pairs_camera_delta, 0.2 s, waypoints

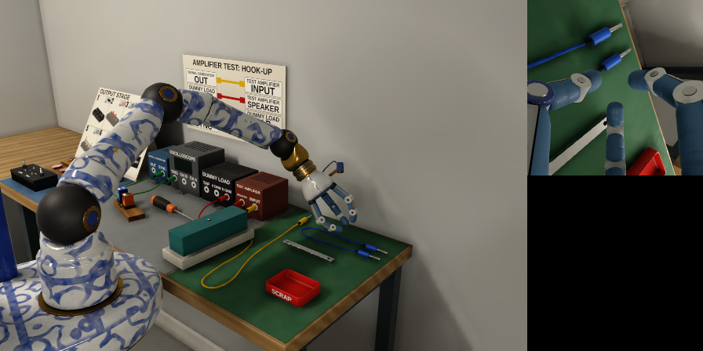R 204 117 1251, 61 79 -7, -12 0 -99, 30, tips 0 -23 147, 20 11 146, -20 12 147. Base. Camera 631, -1 -94 -35

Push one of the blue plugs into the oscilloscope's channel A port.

position x=+14 y=+21 z=+0 rotation rx=-1.0 ry=+6.5 rz=-0.2 grip=+1 thumb thumb_x=+0 thumb_y=+0 thumb_z=+0 index index_x=+0 index_y=+0 index_z=+0 middle middle_x=+0 middle_y=+0 middle_z=+0 | base forward=+0 left=+0 turn_left=+0.0
